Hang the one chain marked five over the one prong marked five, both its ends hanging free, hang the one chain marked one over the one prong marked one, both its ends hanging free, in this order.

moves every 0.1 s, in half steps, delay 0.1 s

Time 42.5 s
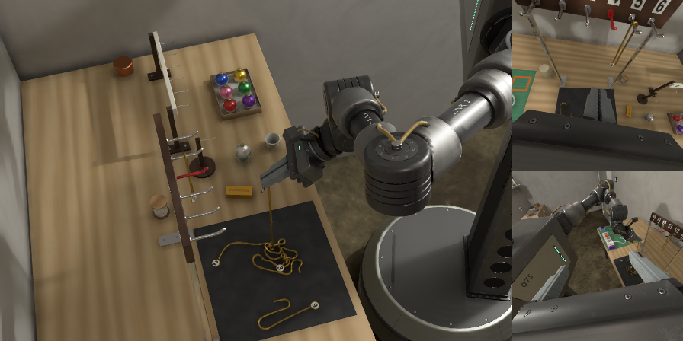C552 R555703556509542410401497488110e555721661 L492779452422562491490501599004e548711401

L479442438496488524500
L479440436496488524500
L481440434496488524500
L481444438496488524500
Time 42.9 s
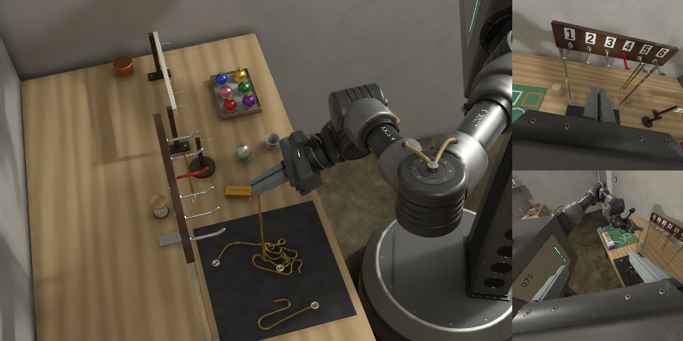C552 R555703556509542410401497488110e555721661 L487766438414547483481501598004e560713392

L477450442498490522500
L471460452498492518500
L463470463498496512500
L456482473498498506500
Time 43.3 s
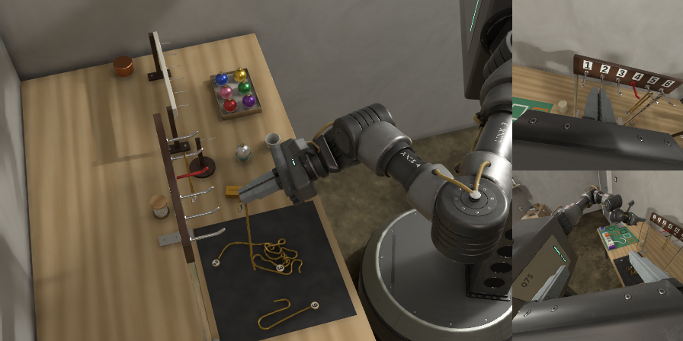C552 R555703556509542410401497488110e555721661 L481758427410536476474500597004e572719385

L448492481500500504500
L444498487
L446500487
L454500483e488494504
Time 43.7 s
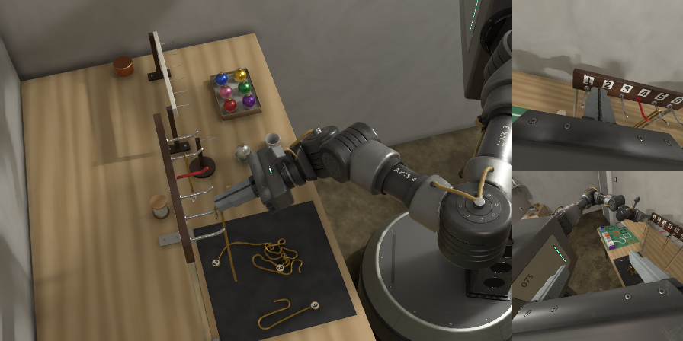C552 R555703556509542410401497488110e555721661 L470757423409534475474500597004e572720385

L468500477
L482500470
L497502462
L507504458
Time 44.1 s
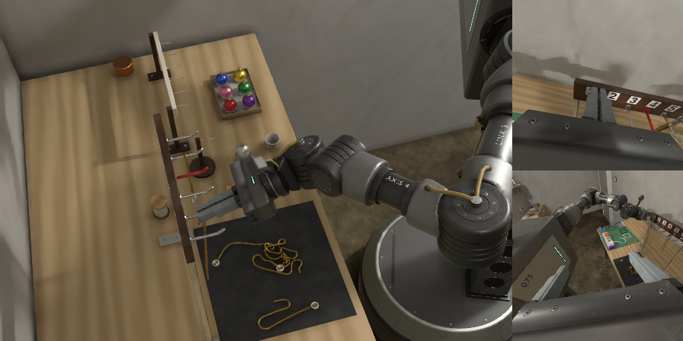C552 R555703556509542410401497488110e555721661 L465757416409534476474500597004e574720384

L511512464
L508522472
L504534484
L502546496
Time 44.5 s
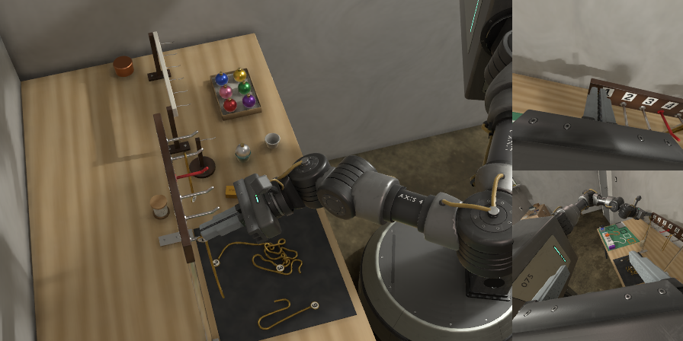C552 R555703556509542410401497488110e555721661 L467762410409534476474500597004e579723382

L502552500
L502554500
L502554500
L502554500
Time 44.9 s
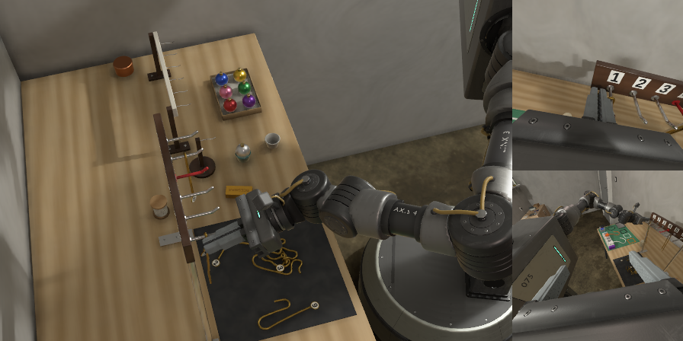C552 R555703556509542410401497488110e555721661 L467773410409534476474500597004e577725383

L502556502
L500558504
L500554506
L500550506e472512512
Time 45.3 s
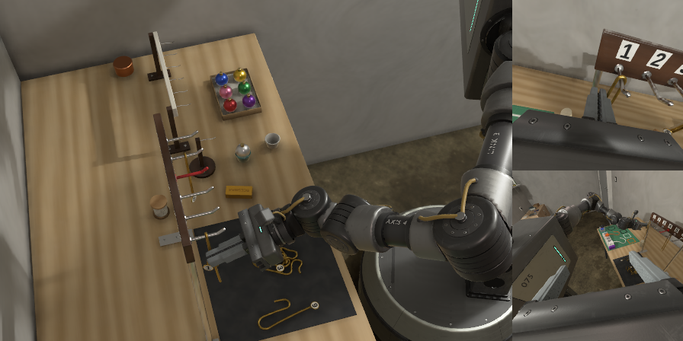C552 R555703556509542410401497488110e555721661 L467785410409534476474500597004e573729385

L500536506
L498522504
L500512502
hold
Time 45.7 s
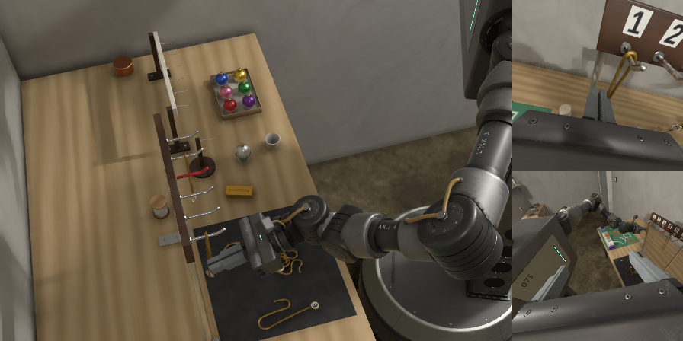C552 R555703556509542410401497488110e555721661 L467791411409534476474500597004e569730387

hold
hold
hold
hold
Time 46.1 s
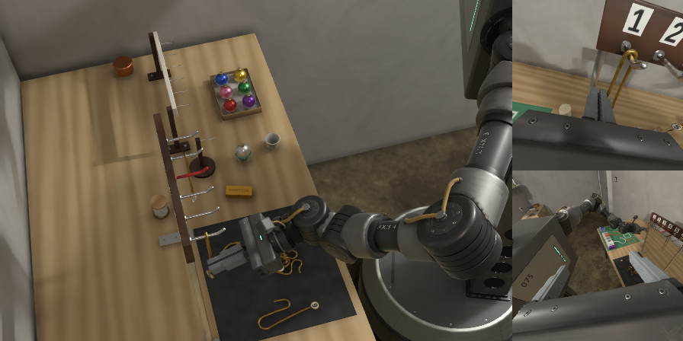C552 R555703556509542410401497488110e555721661 L467791411409534476474500597004e569730387

hold
L502500500500500500519
hold
L500500500
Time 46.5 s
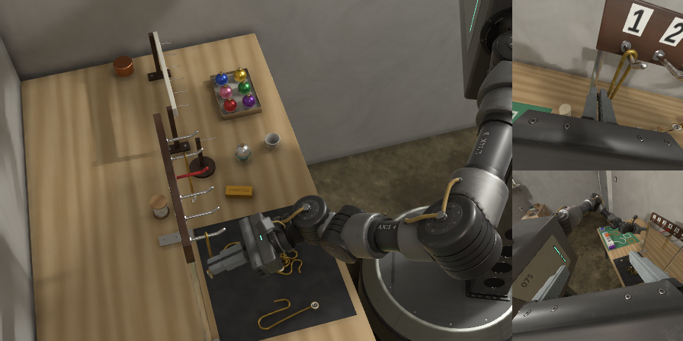C552 R555703556509542410401497488110e555721661 L467791411409534476474500597019e569730387

hold
hold
hold
hold
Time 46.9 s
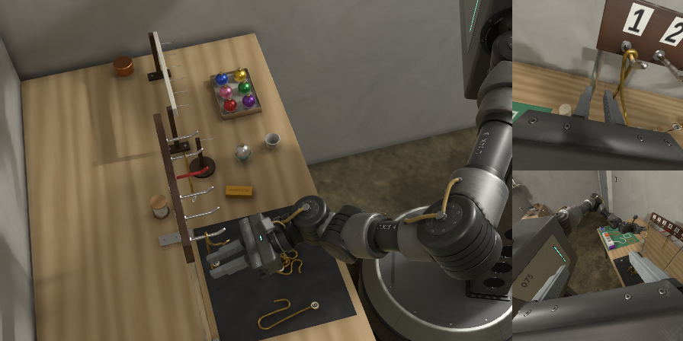C552 R555703556509542410401497488110e555721661 L467791411409534476474500597023e569730387

hold
hold
hold
L514500504
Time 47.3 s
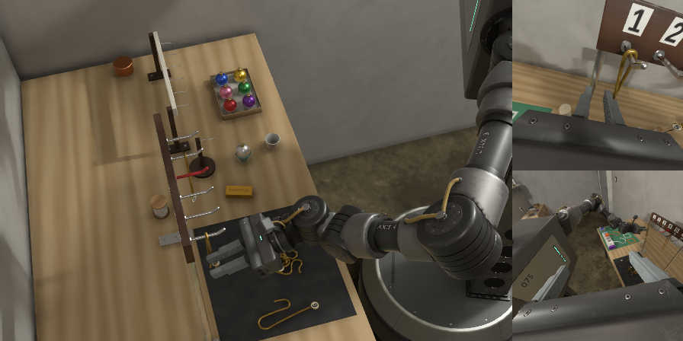C552 R555703556509542410401497488110e555721661 L467791411409534476474500597023e569730387

L530502508
L550504511
L560504513
L552502513
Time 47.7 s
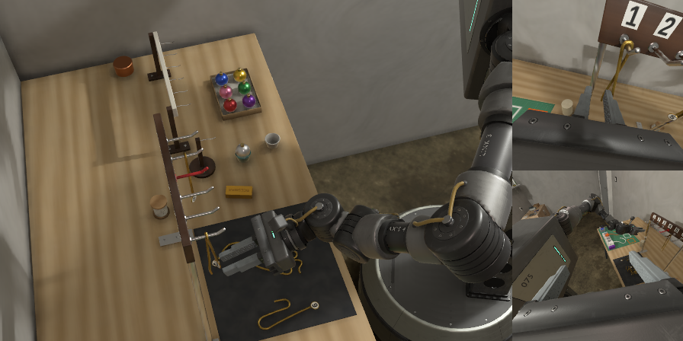C552 R555703556509542410401497488110e555721661 L476792414409534476475500597023e574731385

L538502509
L520502506
hold
hold
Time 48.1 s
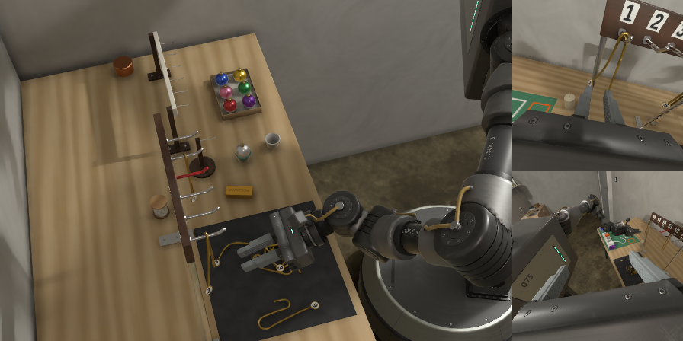C552 R555703556509542410401497488110e555721661 L481792415409534476474500597023e576732384

hold
L510502504502500494540
L524504508504500486540
L542504513506500478540
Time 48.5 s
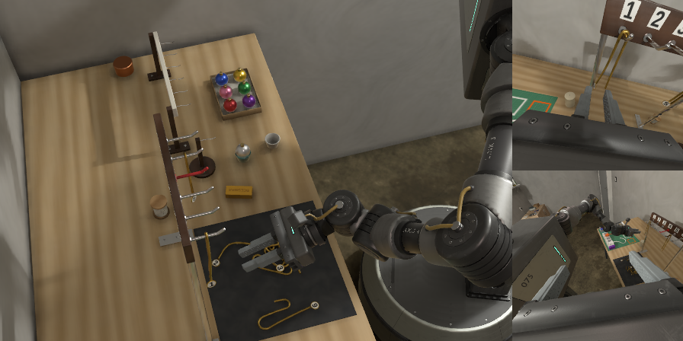C552 R555703556509542410401497488110e555721661 L483793416411539477474500597023e578731383

L554506517508500474540
L558506517508500470540
L558508515508502470540
L554506511508500472534
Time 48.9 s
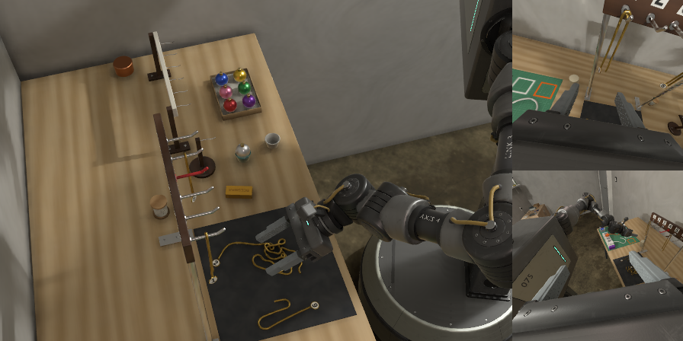C552 R555703556509542410401497488110e555721661 L495794419420557480475500597081e586727380

L544506509506500476500
L528504504504498482500
L514502500
L504502500
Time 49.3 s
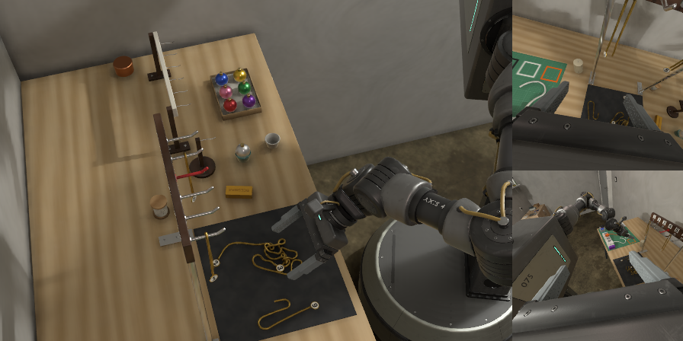C552 R555703556509542410401497488110e555721661 L502794420428567481474500597101e585725380

hold
hold
hold
hold
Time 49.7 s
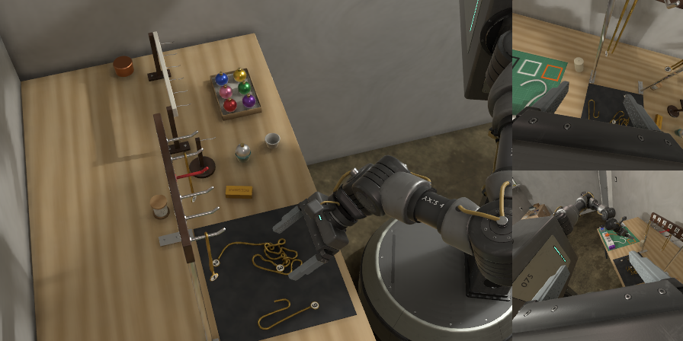C552 R555703556509542410401497488110e555721661 L502795420428567481474500597101e585725381

hold
hold
hold
hold
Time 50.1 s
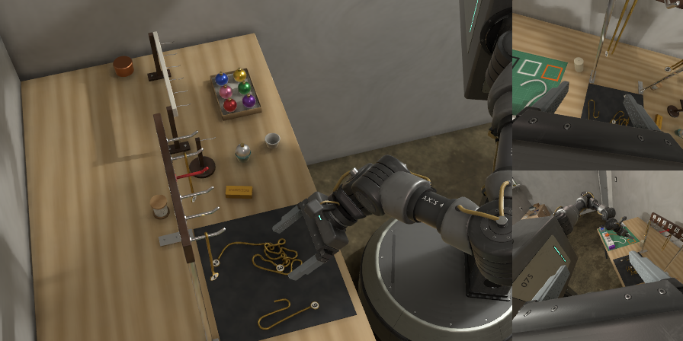C552 R555703556509542410401497488110e555721661 L502795420428567481474500597101e585725381

hold
hold
hold
hold
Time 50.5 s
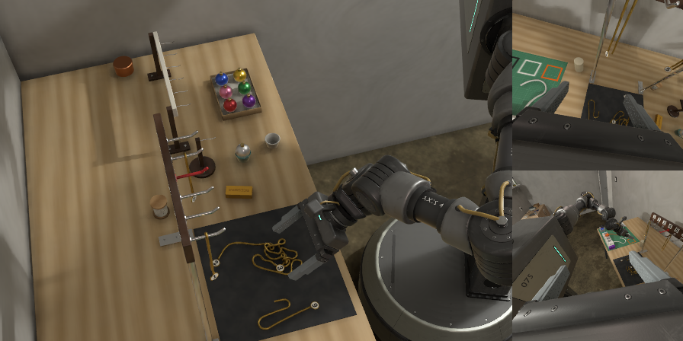C552 R555703556509542410401497488110e555721661 L502795420428567481474500597101e585725381

hold
hold
hold
hold
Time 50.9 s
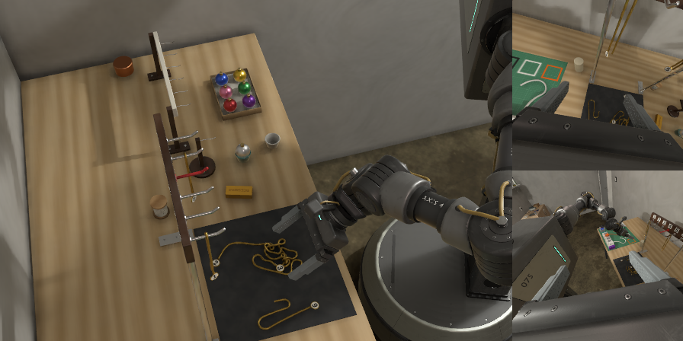C552 R555703556509542410401497488110e555721661 L502795420428567481474500597101e585725381

done
